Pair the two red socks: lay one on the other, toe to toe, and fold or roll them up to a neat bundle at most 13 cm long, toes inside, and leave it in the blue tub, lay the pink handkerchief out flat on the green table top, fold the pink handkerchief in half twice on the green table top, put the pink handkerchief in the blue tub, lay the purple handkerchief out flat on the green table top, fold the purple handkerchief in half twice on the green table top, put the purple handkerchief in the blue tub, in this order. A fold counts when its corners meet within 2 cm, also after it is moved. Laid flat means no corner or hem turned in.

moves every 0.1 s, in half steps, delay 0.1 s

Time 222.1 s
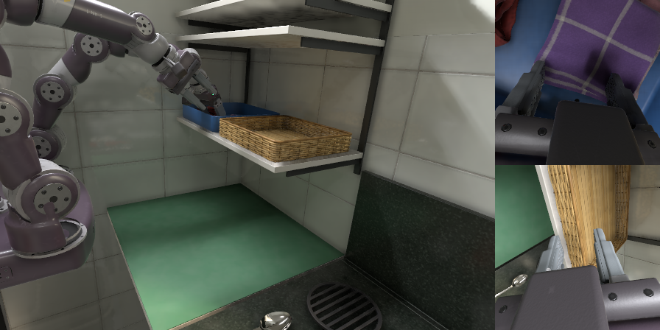C519 R476524448560564548553423536040e397484367 L475550517534587536576498435078e392494472

hold
hold
hold
hold
L498506502500502502500
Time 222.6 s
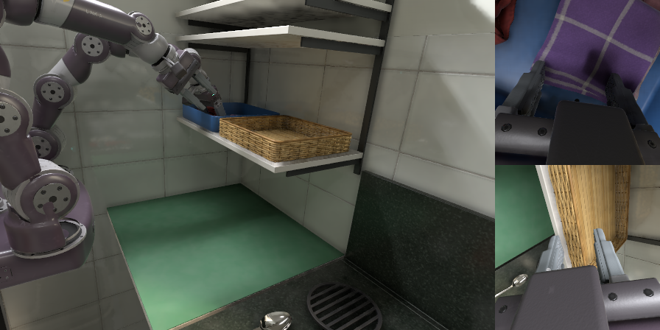C519 R475524448560564548553423536040e397484367 L475550517534587535576497435078e392494472

L500506502500506502500
L502506502500512500500
L503504503500514500500
L503504503500514502500
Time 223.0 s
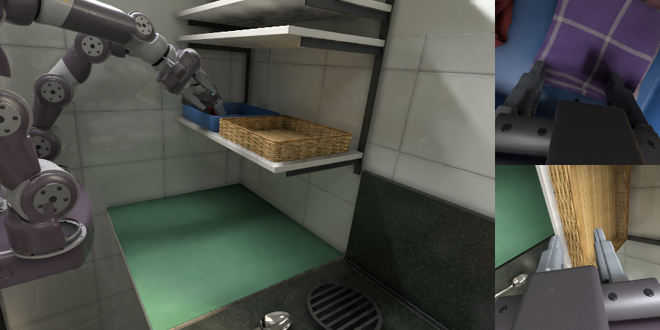C519 R475524448560564548553423536040e397484367 L476550517537587533572496431078e391494473

L502504502500510502500
hold
L498496500502502498500
L500486500505500495500
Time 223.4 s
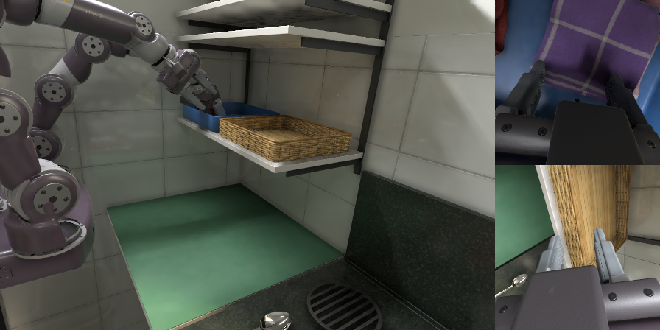C519 R476524448560564548553423536040e397484367 L476550517538587530568496427078e391494473

L503470503512498490500
L505458505520500486490
L504460511525518489500
L500468518530536496487
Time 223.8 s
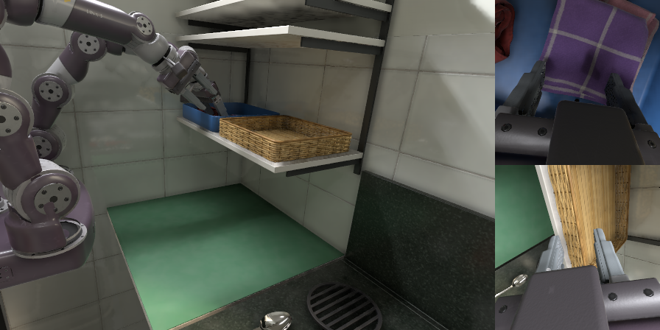C519 R476524448560564548553423536040e397484367 L478544518544581539567499426068e387492471

L497480524530552505500
L496486526531562509486
L494490525530564513500
L493490523532564513488
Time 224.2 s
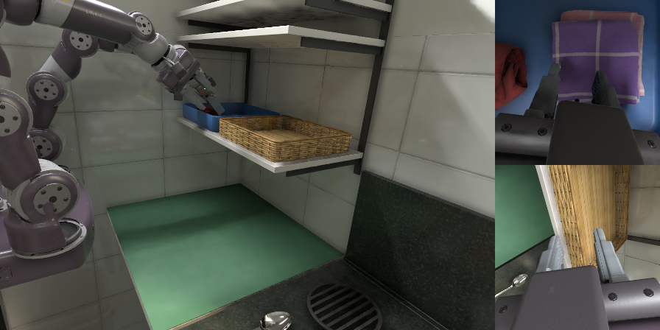C519 R476524448560564548553423536040e397484367 L477540523556574536533519408041e383490472

L493494523532566513500
L495498521532566511491
L500504520535564508500
L500508520538564504492
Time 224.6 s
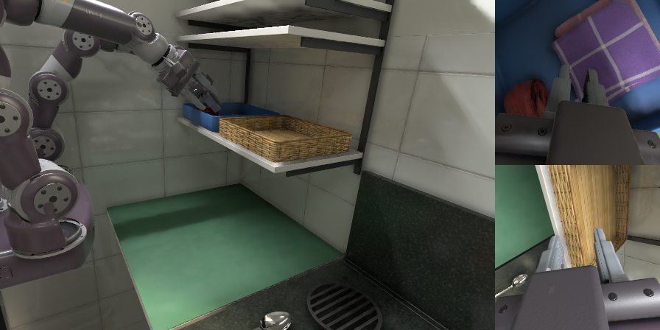C519 R476524448560564548553423536040e397484367 L477539528564573524486542410020e382491477

L502512519538564502500
L500512516537560500500
L500508510525538499500
hold
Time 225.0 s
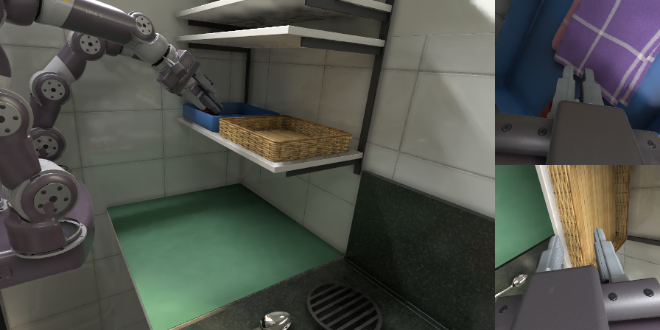C519 R476524448560564548553423536040e397484367 L477542532572568514452562438012e383493481

hold
L499496496500500500500
hold
L495494497502498500508
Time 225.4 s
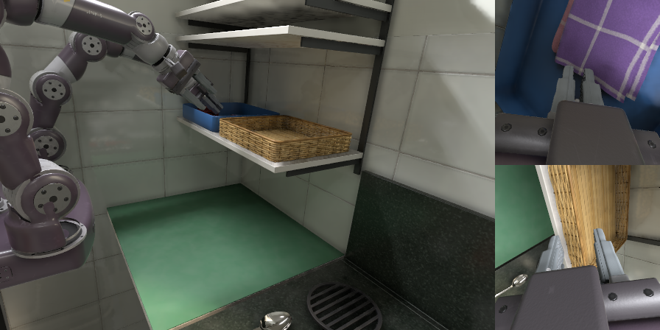C519 R476524448560564548553423536040e397484367 L477542532572568513451563440012e383493481

L479468485511484498500
L457442470517470496512
L439438454517468498500
L426450445512472503511
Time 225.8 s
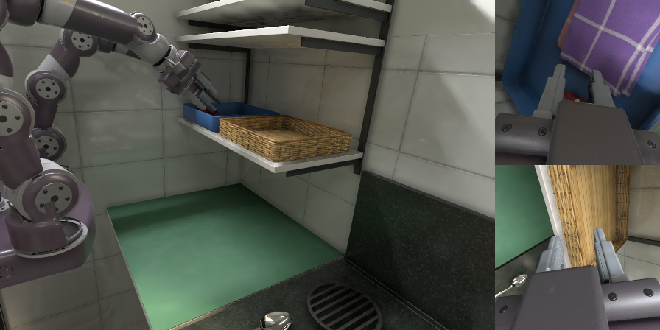C519 R476524449560564548553423536040e397484367 L471535528570565528460569439032e373487470

L422462444507478506500
L422472446502482509508
L420478443500488510500
Re500502500 L419482441496496509509e423488458
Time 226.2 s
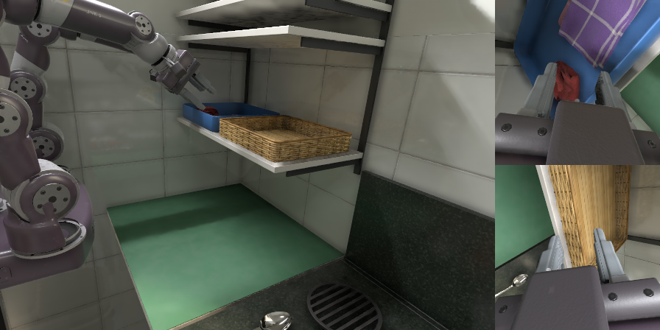C519 R475524448560564548553423536040e397484367 L455527516563566541467570437051e357484459

L417484439494500509500e422492462
L423488442494500509500e427502467
L451492464e455504480
hold
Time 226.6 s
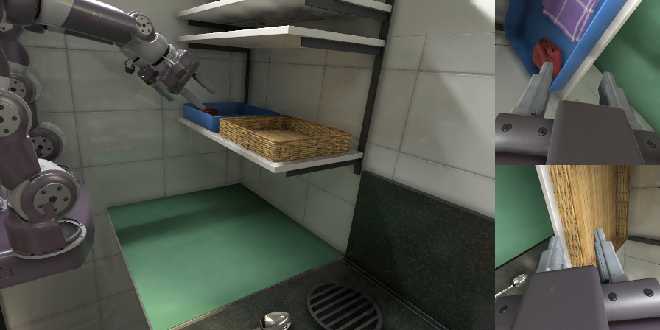C519 R475524448560564548553423536040e397484367 L439524504559570540465567435060e343483452

L500500500
hold
hold
hold
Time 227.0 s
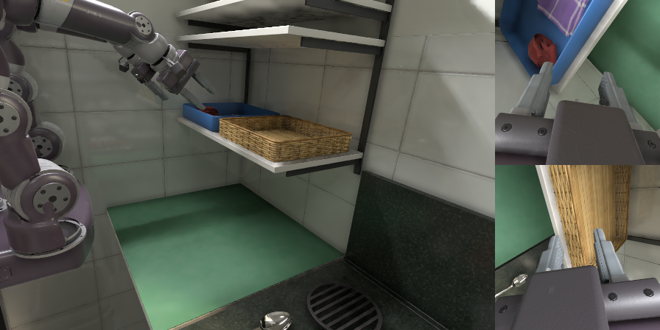C519 R476524448560564548553423536040e397484367 L438524504558571540464566434060e343483452

hold
hold
hold
hold
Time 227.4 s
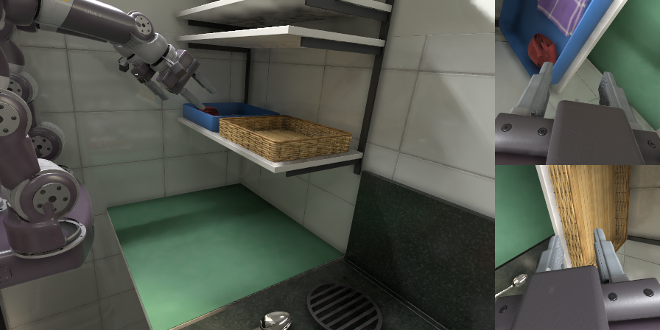C519 R475524448560564548553423536040e397484367 L438524504558571540464566434060e343483452

hold
hold
hold
hold
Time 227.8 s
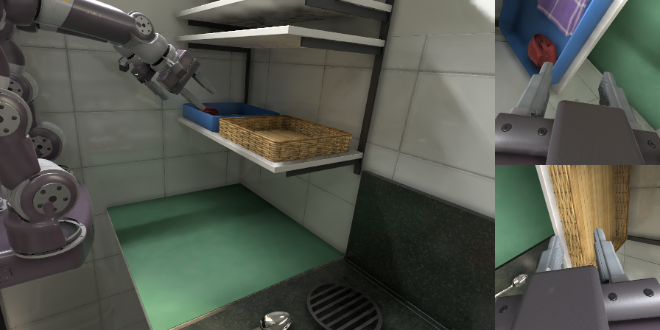C519 R475524448560564548553423536040e397484367 L438524504558571540464566434060e343483452

hold
hold
hold
hold
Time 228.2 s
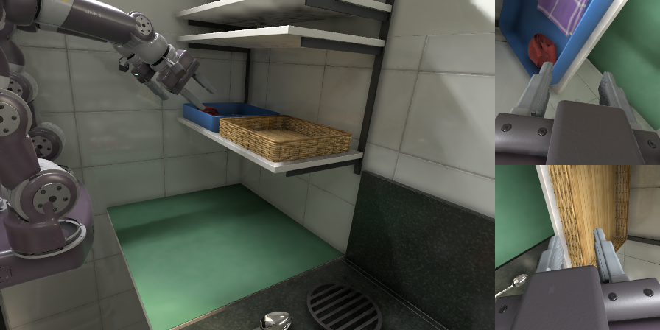C519 R475524448560564548553423536040e397484367 L438524504558571540464566434060e343483452

done
